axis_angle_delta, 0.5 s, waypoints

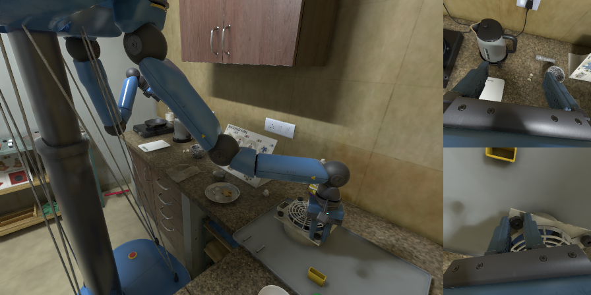R 308 -712 822, 0 0 -100, -29 96 0, 25. L 513 338 1087, 70 -12 -71, -16 -99 0, 94. Base. Camera -283 -775 1326, 73 57 -39, 63 -78 3

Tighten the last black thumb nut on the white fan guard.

right position: 0.0 0.0 0.0; rotation: 0.01 0.02 -1.00 0.8; gripper: 1.7
left position: 0.0 0.0 0.0
base: 0.0 0.0 0.0
